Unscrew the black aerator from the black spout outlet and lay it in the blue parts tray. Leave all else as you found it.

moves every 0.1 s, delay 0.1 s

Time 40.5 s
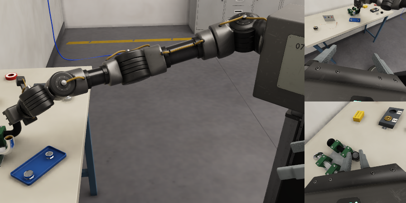C532 R384656474440562550564500577023e483615486 L564607368425554537554518583110e673588327

R499499499500498500500
R499500499500492500500
R499500499500482500500
R498500498500469500500
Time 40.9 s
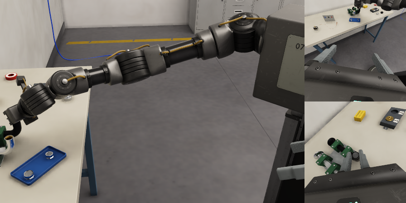C532 R384656474437562547560500580023e483615488 L564607368425554537554518583110e673588327

R498500498500458501500
R498499498500453501500
R498499497501452501500
R499499497501452501500
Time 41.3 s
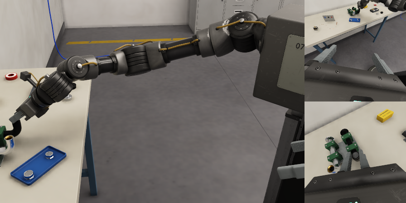C532 R384656473422562507510501600023e484621513 L564607368425554537554518583110e673588327

R499500496501452501500
R499500496501452500500
R500500497501455500500 L498501499
R500500497501464501500
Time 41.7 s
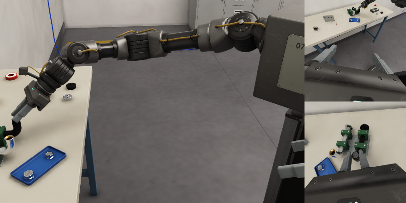C532 R384656472434562459448501585023e485615529 L564607369424554537554518583110e673588327

R500500497500475501500
R500499496500487501500 L500500499
hold
hold
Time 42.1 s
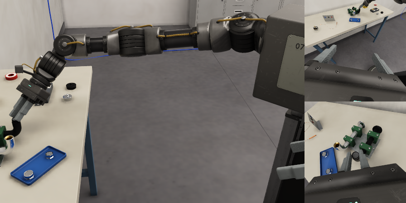C532 R384656472448562441425500566023e481607521 L564607368425554537554518583110e673588327

hold
R500499497500500501511
hold
hold
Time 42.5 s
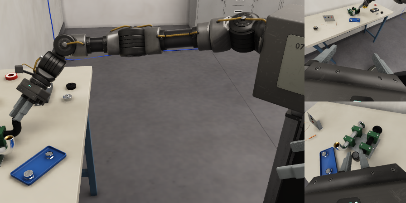C532 R384655472448562441425500566027e481607521 L564607368425554537554518583110e673588327

hold
hold
R500501501500505500500
R499501501500514500500
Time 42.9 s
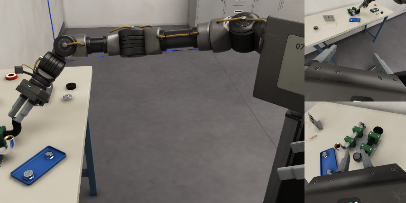C532 R384655471448562441425500566034e481608521 L564607368425554537554518583110e673588327

R499501501500522500500e512524525
R499500501500535500500
R499499502500549500500
R499499502500557501500
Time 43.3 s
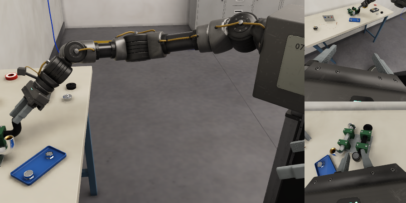C532 R383656472431563464454500589034e485615528 L564607368425554537554518582110e673588327

R499499502500560501500
R500500501500557501500
R502500501501552500500
R503500501501542500500
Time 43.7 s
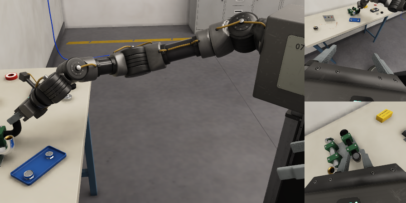C532 R383656473425562522528501596034e484622512 L564607368425554537554518583110e673588327

R503498500501531500500
R502498501501520500500
R501497501501511500466
R500498501501505500500
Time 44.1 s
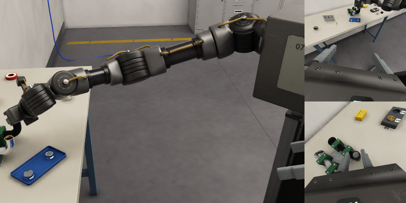C532 R384656473439562549562500578034e483617489 L564607368425554537554518583110e673588327

hold
hold
R500500499500499500500
R499500499500493500500
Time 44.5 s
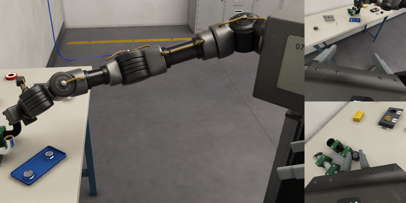C532 R384656474440562551564500577023e483615485 L564607368425554537554518583110e673588327

R499500499500485500500
R498500498500472500500
R498500498500460501500
R498500498500453501500e508513572
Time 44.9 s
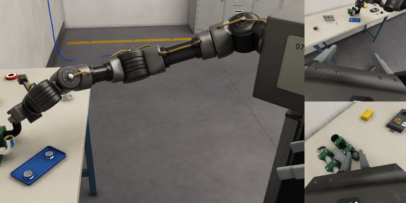C532 R384656473430563534543500590023e483620498 L564607368425554537554518582110e673588327

R498500498501452501500
R499500497501452501500
R499500496501452501500
R499500496501453500500
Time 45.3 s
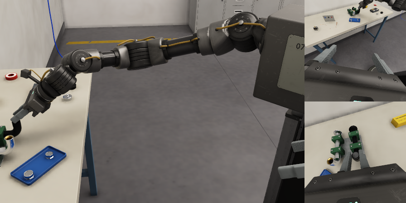C532 R384656473423562484480501598023e485621523 L564607368424554537554518583110e673588327

R500501496501455500500
R500501497501463501500
R500501497500473501500
R500500497500484501500
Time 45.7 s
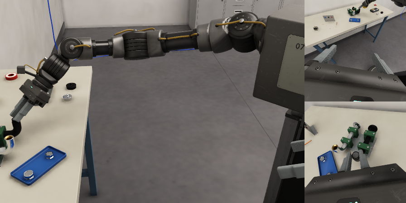C532 R384656472443562446432500573023e484613527 L564607368424554537553518583110e673588327

hold
hold
R500500497
hold
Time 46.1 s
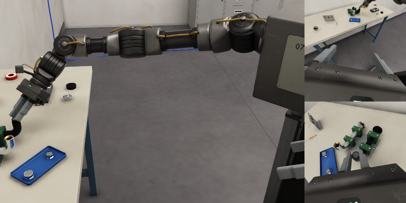C532 R384656472448562441425500566023e481608520 L564607368425554537554518583110e673588327

hold
R500500497500500500511
hold
hold
hold
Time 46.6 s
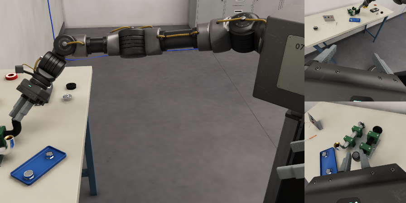C532 R384656472448562441425500566032e481608520 L564607368425554537554518583110e673588327

R500500500500503500500
R499501501501511500500
R499500502501518500500
R499500502500529500500
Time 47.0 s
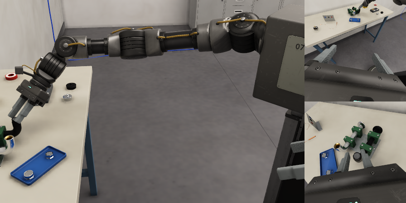C532 R384656471445562444429500570034e482611523 L564607368425554537554518583110e673588327

R499499501500543501500
R499499501500555501500e504527482
R499498502499560501500
R500500502499559500500
